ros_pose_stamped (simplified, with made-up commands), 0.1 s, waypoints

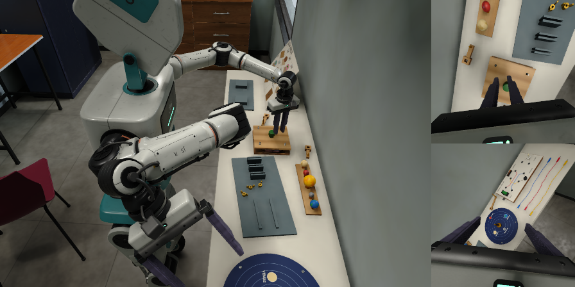R 312 -465 403, 55 -15 -82, -79 -42 -45, 128. L 549 346 111, 1 1 -100, -90 -43 -1, 24. Base. Camera 351 -745 986, -6 74 -67, 100 8 -1
right_pose: {position: {x: 0.3116, y: -0.4645, z: 0.4027}, orientation: {x: -0.793, y: 0.529, z: -0.286, w: 0.095}}
right_gripper: {position: 0.1280}
left_pose: {position: {x: 0.5485, y: 0.3458, z: 0.1110}, orientation: {x: -0.847, y: 0.532, z: 0.001, w: 0.006}}
left_gripper: {position: 0.0236}
base: {forward: 0.0000, left: 0.0000, turn_left: 0.000}

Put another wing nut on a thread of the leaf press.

right_pose: {position: {x: 0.3113, y: -0.4650, z: 0.4028}, orientation: {x: -0.797, y: 0.524, z: -0.285, w: 0.095}}
left_pose: {position: {x: 0.5188, y: 0.2574, z: 0.1137}, orientation: {x: -0.987, y: 0.159, z: 0.001, w: 0.001}}
